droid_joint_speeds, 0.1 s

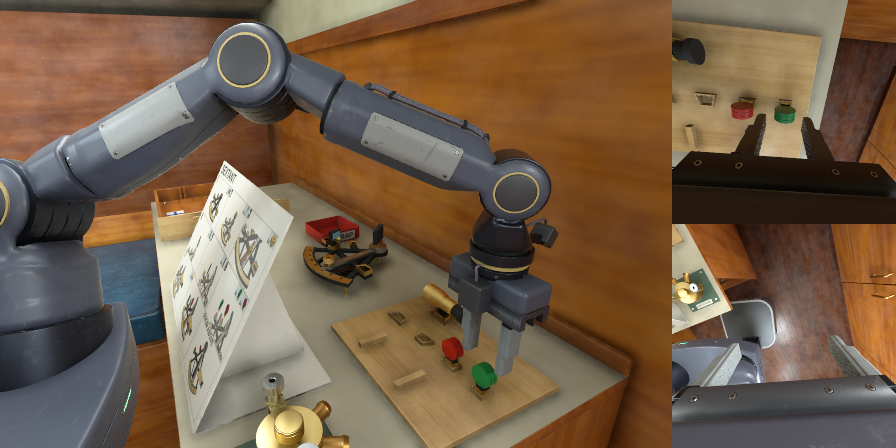R joints 12 -12 5 94 -19 95 -10, 300 -354 395, 0 0 -100, 0 -100 0, 110. L joints -16 69 1 51 -22 68 42, 622 32 78, 0 0 -100, 27 -96 0, 44. Torso joints 583. Base. Camera 365 -324 406, 17 92 -34, 98 -19 -3

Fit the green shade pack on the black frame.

[0.00, 0.00, 0.00, 0.00, 0.00, 0.00, 0.00, 0.00, -0.01, 0.02, 0.00, -0.01, 0.00, 0.00, 0.01, 0.60, 0.000, 0.000, 0.000, 0.00]
